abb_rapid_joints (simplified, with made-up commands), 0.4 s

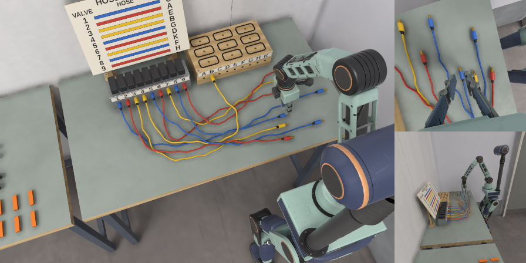R joints -1 23 3 120 -20 39 109, 435 -32 75, -1 -19 -98, -100 1 1, 26. Torso joints 380. Base. Camera -152 506 1295, 44 -12 -89, -32 -95 -3
MoveAbsJ [-0.9,23.4,2.6,120.4,-19.6,39.2,109.5], v10, fine, tool0;
g_MoveTo 25.6;
Set_torso [380.2];
Set_base [0.0,0.0,0.0];

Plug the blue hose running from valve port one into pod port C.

MoveAbsJ [-3.5,29.2,0.8,121.2,-21.6,33.0,113.4], v150, fine, tool0;
Set_base [-0.1,0.0,0.0];
